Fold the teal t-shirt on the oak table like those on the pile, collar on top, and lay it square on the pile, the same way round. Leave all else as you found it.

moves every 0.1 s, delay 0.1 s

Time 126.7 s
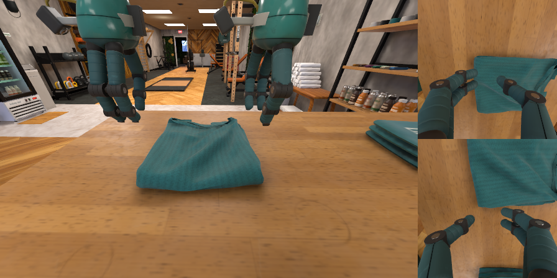C530 R523522312500600504499496600047t500468645i512532647m488532647e592466283 L469520312500600504500496600032t500525645i512476646m488476646e402453277 E500530

R499519497503501500500t500499500e502506499 L503519493503500500500t500498500i500502500m500501500
R499521497503501500500i500499500 L503520492503500500500t500503501i500499501m500499501
R500520498503500500500m500500499 L503519492503500500500
R500519497503500500500 L502519493502500500500
R499517497503500500500 L502518494502500500500i500499500
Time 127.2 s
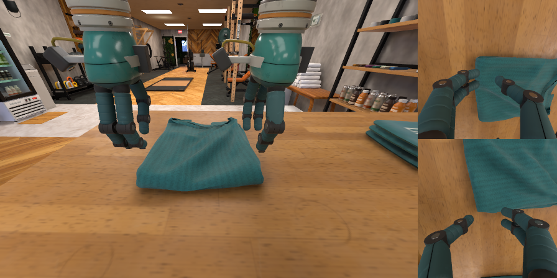C530 R522533311500600509500491600048t500467646i512532647m488532647e593471283 L470530308500600509500491600027t500522645i512479647m488478646e402457278 E500530

R499517497502500500500i500500499 L502517494503500500500
R499515497502500500500 L503515494
R500512498 L502512495502500500500
R500510499501500500500 L501510496
R500506499501500500500 L501506498
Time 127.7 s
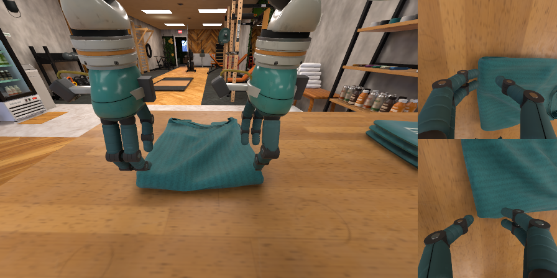C530 R522541309500599513500487599048t500467646i512532646m488532646e594476282 L471538305499599513499487599028t500523645i512478647m488478646e402462278 E500530

hold
hold
hold
R500503500 L499503500
R500505501 L499505500
R500507501 L500507500
